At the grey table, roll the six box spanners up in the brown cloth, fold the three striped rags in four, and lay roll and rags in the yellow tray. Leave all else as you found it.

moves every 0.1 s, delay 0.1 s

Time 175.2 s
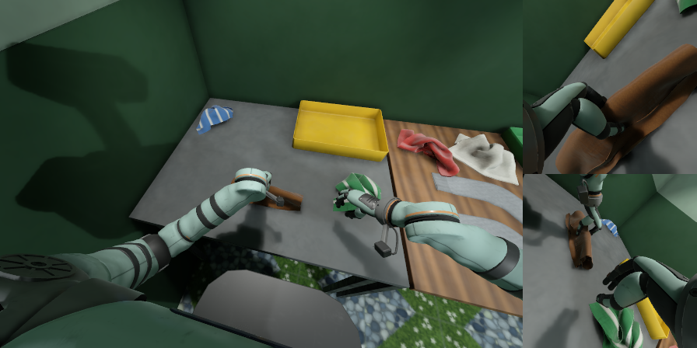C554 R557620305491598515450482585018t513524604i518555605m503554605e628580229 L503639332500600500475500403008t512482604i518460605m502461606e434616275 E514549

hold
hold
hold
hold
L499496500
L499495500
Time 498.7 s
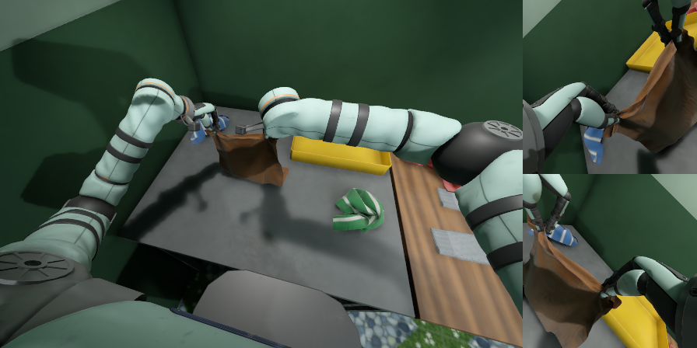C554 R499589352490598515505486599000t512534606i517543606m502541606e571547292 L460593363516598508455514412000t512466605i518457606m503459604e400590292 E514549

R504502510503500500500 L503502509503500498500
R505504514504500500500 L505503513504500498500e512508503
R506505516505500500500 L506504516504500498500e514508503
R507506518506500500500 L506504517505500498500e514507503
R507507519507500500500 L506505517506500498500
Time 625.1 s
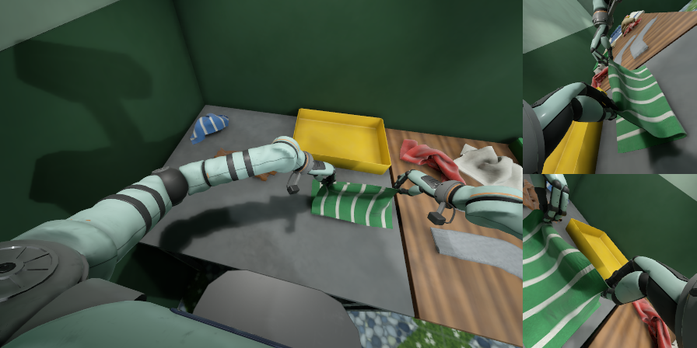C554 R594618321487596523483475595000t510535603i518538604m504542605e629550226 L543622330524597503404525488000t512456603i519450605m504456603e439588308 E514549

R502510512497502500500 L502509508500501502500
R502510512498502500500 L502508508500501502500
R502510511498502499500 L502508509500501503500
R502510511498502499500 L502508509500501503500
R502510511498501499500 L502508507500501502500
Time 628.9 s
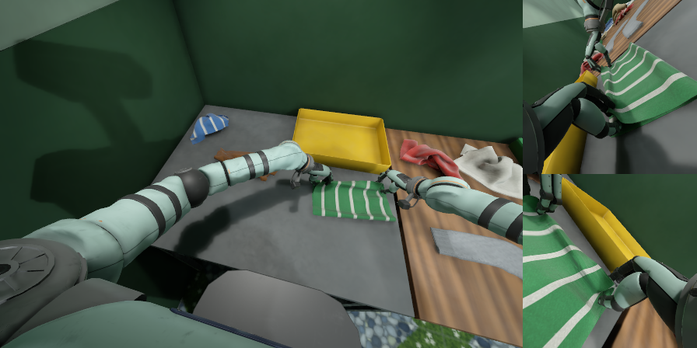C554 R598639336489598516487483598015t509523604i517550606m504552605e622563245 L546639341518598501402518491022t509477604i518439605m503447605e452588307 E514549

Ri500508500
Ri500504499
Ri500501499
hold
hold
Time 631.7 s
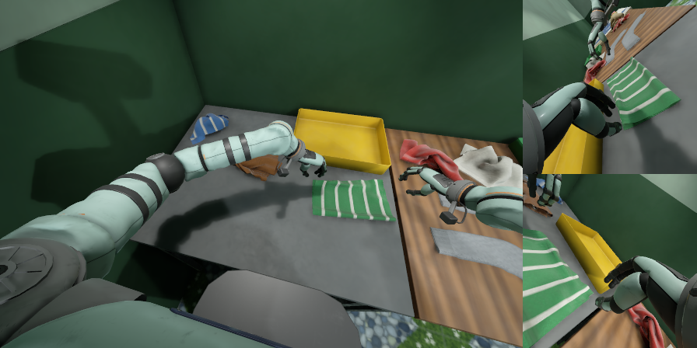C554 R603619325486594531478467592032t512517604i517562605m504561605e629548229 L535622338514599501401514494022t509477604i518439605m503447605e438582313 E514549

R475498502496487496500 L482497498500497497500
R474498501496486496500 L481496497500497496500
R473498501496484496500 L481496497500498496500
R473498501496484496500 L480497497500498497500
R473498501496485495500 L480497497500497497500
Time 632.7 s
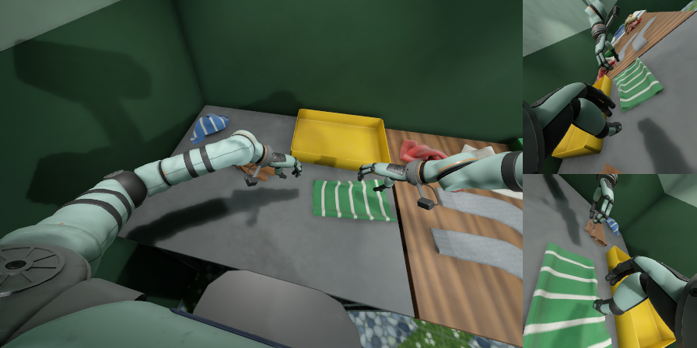C554 R576620328489599510427485567039t513514604i517565605m504566605e612524264 L516620336527596504405527485022t509477604i518439605m503447605e416586305 E514549

R470509500498484496500 L487498497501498496500
R470510500498484496500e477506523 L487499497501498496500
R469510500498485496500e476507522 L487499497501497496500
R469511500498485496500e474509522 L487499497501497496500
R469511501499484496500e471508521 L488499497501498496500
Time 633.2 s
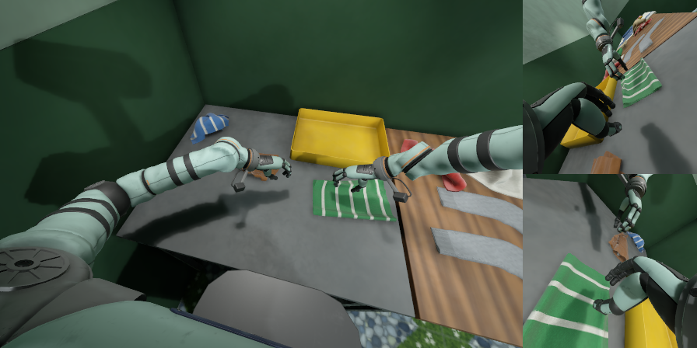C554 R559626328495600503410495543039t513514604i517565605m504566605e600525277 L509619335534594507408535480022t509477604i518439605m503447605e407588299 E514549

R470510500499485496500e473509518 L488499497501498496500
R472509500498486496500e477513515 L489499498501497496500
R476508500498488497500e477511513 L490499498501497497500
R482506499499491498500e481508510 L493499497500499498500
R489503499500494499500 L496498498
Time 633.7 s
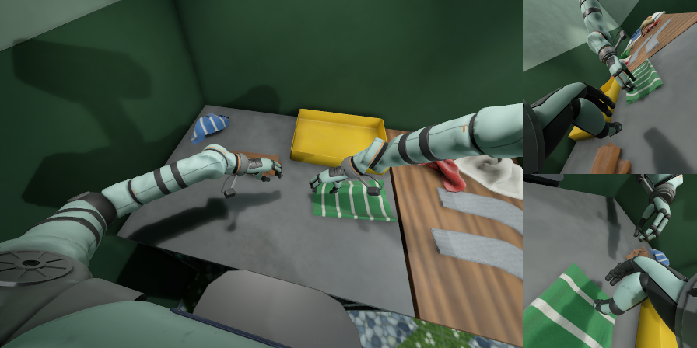C554 R545632329502600499402502517039t513514604i517565605m504566605e586530286 L503620335540591510412541477022t509477604i518439605m503447605e401590293 E514549

R495500499 L499499499500499499500
R499499499
R501499499500500500500
hold
R500498499
hold
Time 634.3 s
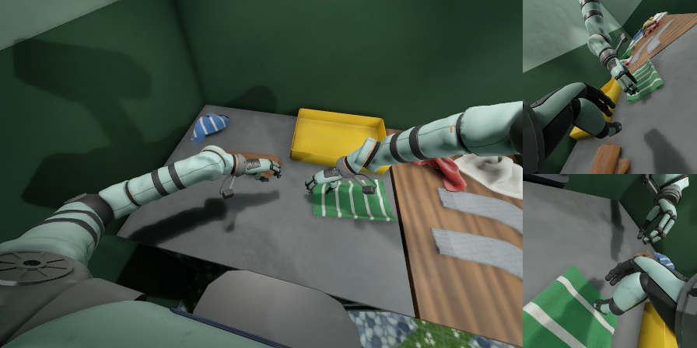C554 R542633329503600499401503513039t513514604i517565605m504566605e583531288 L502620334541591511413542476022t509477604i518439605m503447605e399590292 E514549

L501498498
R501498499
hold
hold
hold
R500503499
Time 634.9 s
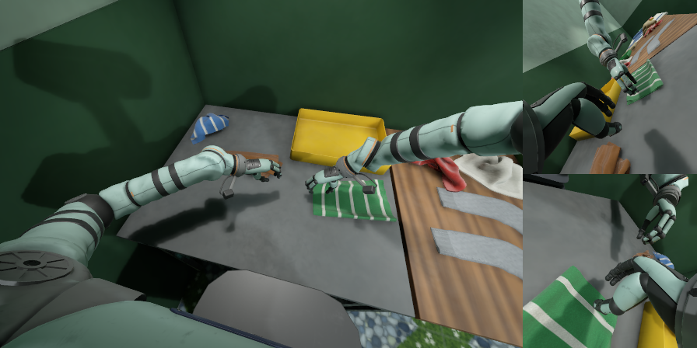C554 R543633329503600499401503513039t513514604i517565605m504566605e583531288 L502619334541591511413542476022t509477604i518439605m503447605e399590292 E514549

R500507498
R501510498
R501513499
R500513499
R500511499
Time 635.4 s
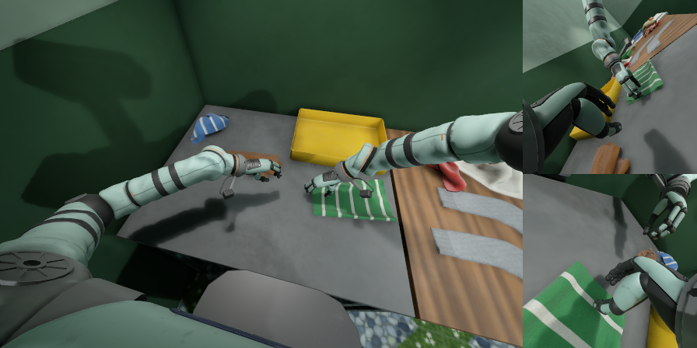C554 R543639329503600499401503513039t513514604i517565605m504566605e583537288 L503619334541591511413542476022t509477604i518439605m503447605e399590292 E514549

R500507499
R500503499
hold
hold
R502500499t500503500i500498500m500498500
Rt500505500i500495500m500495500
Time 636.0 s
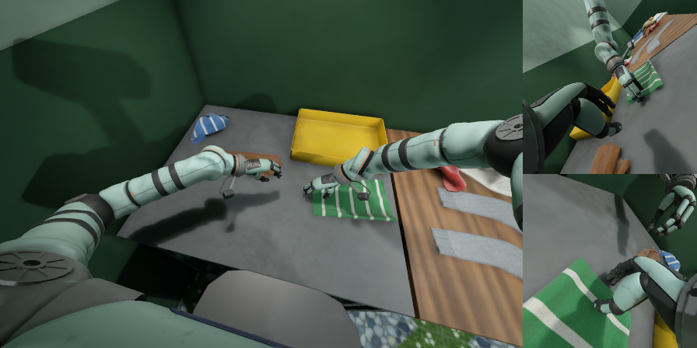C554 R543642329503600499401503513039t513514604i517565605m504565605e583539289 L502619334541591511413542476022t509477604i518439605m503447605e399590292 E514549

R503500498i500495500
R503500498t500504500m500495500
R503500498t500503500i500495500m500495500
R503500498t500503500
R503500498t500503500i500495500m500495500
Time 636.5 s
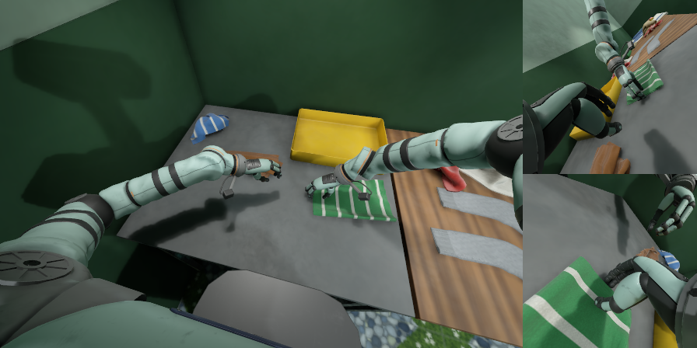C554 R543642329503600499401503513029t513519604i517562605m504559605e583539288 L503619334541591511413543476022t509477604i518439605m503447605e400590292 E514549

R503500498t500503500i500495500m500495500
R503500498t500503500i500495500
R503500498t500503500i500494500m500495500
R503500498t500504500i500494500m500495500e504505498
R503500498i500494500m500495500e505505498
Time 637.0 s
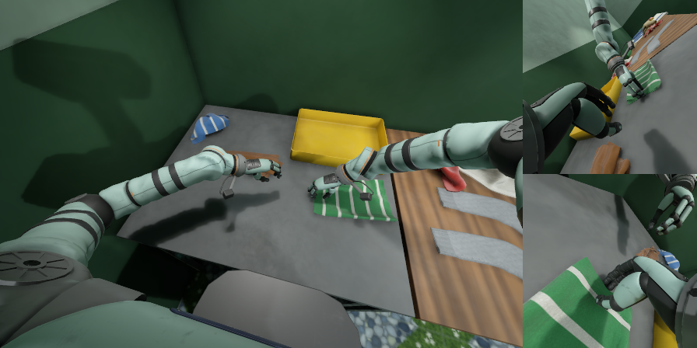C554 R545642329503600499401503513019t513522604i517555606m504552606e585540288 L503619334541591511413543476022t509477604i518439605m503447605e400590292 E514549

R503500499t500504500i500493499m500494499e502504499
R503500499t500504500i500493499m500494499
Rt500504500i500493499
Rt499504500i500495500m500495500
Rt500504500i500495500m500495500
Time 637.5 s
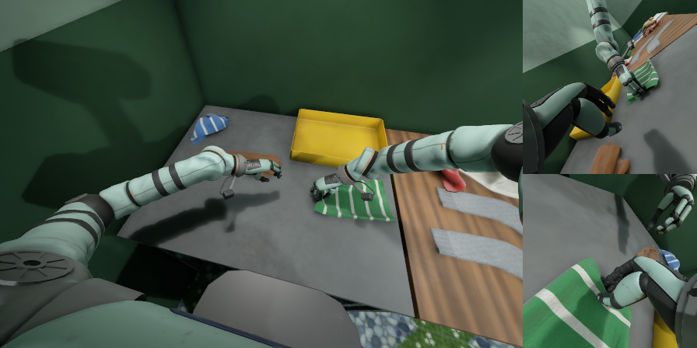C554 R545642329503600499401503513008t513527604i517547605m504547606e585540287 L503620334541591511413542476022t509477604i518439605m503447605e400590292 E514549

Rt500505500i500495500m500494500
Rt500504500i500494499m500493499
Rt500501499i500494498
R501501498t501516495i499490496m500493496
Rt503529488i498482492m501490494
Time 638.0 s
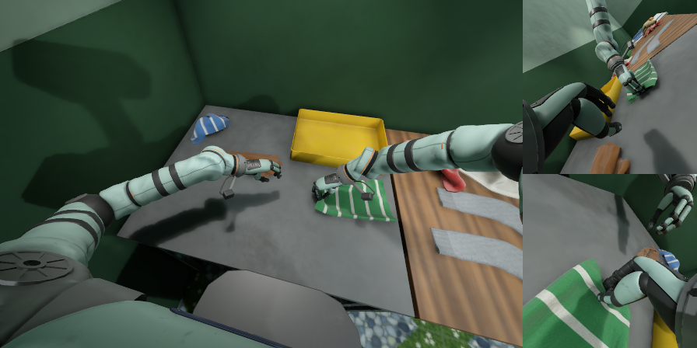C554 R545642329503600499401503513003t513526605i518542605m504542607e585540288 L503620335541591511413543476022t509477604i518439605m503447605e400590292 E514549

Rt505538481i497477487m501487492
hold
Ri497477487
Rt505537480m502486491
hold
R501499498
R501497499t505537480m502485491
R501493499
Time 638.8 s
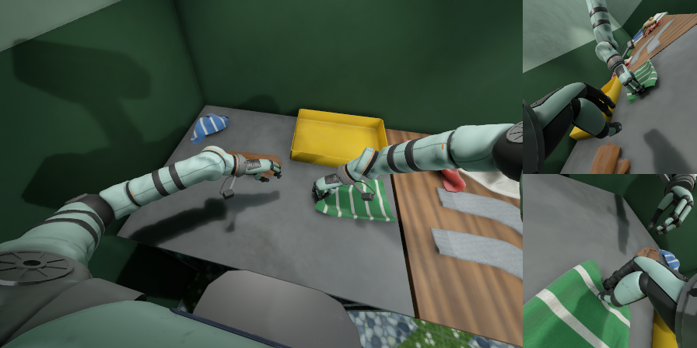C554 R546642329503600499401503514001t513528605i518541605m503542606e586540287 L503620334541591511413543476022t509477604i518439605m503447605e400590292 E514549

R502489499
R503487499
R504485498
R505483498
R506483499
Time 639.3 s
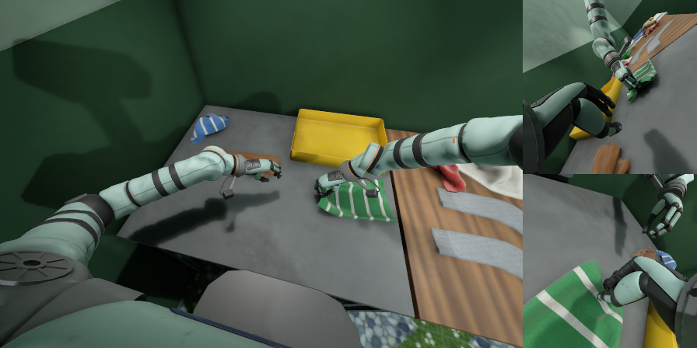C554 R547636329503600499401503513001t513528605i518541605m503542606e587535286 L502620334541591511413543476022t509477604i518439605m503447605e399590292 E514549

R506483499
R505485498
R504489498e505496497
R503493499e505499497
R501496499e502501499
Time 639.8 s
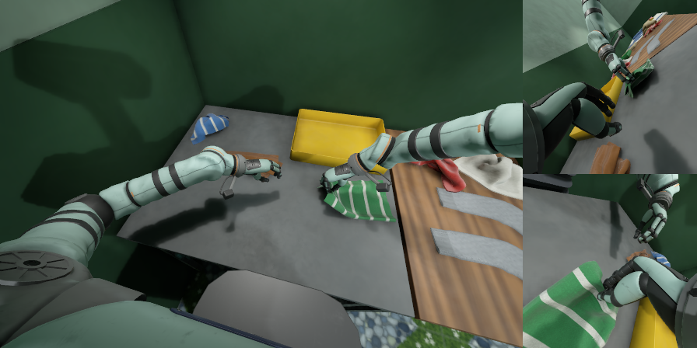C554 R550629329503600499401503514001t513528605i518541605m503542606e590529284 L502620334541591511413543476022t509477604i518439605m503447605e399590292 E514549

hold
hold
hold
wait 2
R503496498
R506494498500500501500
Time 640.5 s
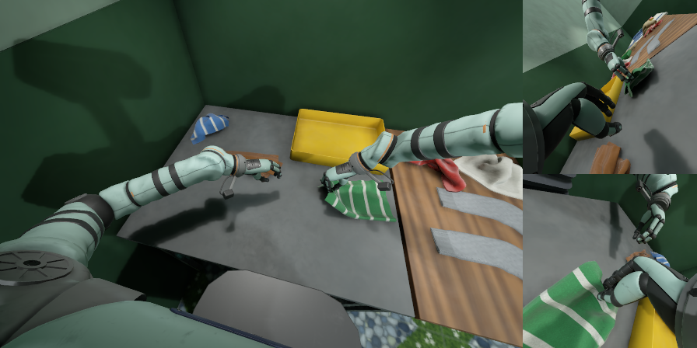C554 R550628329503600499401503513001t513528605i518541605m503542606e591528284 L502620334541591511413542476022t509477604i518439605m503447605e399590292 E514549

R510490498501500503500
R514487498501500505500
R519486497501500505500
R522486496501500506500
R523488496500500506500
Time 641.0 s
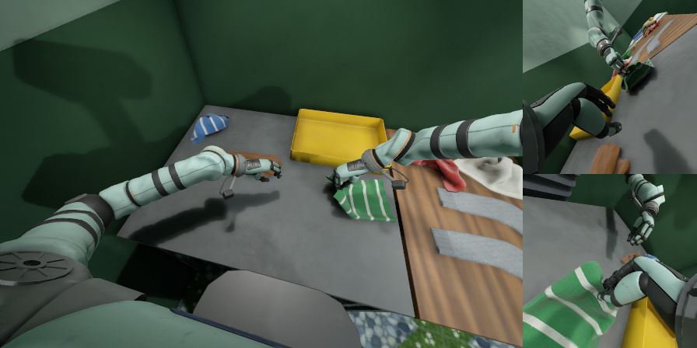C554 R556623328497600500401497514001t513528605i518541605m503542607e597527279 L503620334541591511413543476022t509477604i518439605m503447605e399590292 E514549

R524491496500500506500e520510486
R524494496501500506500
R525497496501500506500t505537480
R525500496501500506500
R524504496501500506500
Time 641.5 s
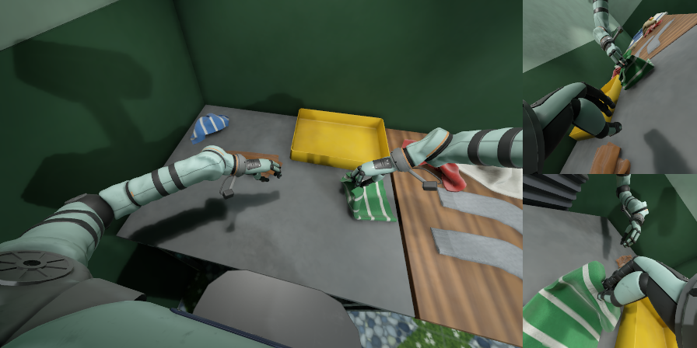C554 R571619326484599502402484513001t513529605i518541605m503542607e609532270 L502619334541591511413542476022t509477604i518439605m503447605e399590292 E514549

R523506496501500506500
R522509496501500505500
R521512496500500504500
R519513497500500504500
R517514497501500504500
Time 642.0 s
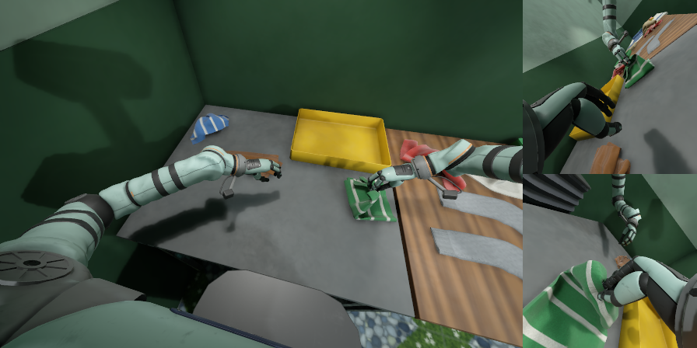C554 R583625324474596503404474513000t513529605i518541605m503542607e611543268 L502619334541591511413542476022t509477604i518439605m503447605e399590292 E514549

R514513497501500503500
R510509498500500502500
R506505498500500501500
hold
hold
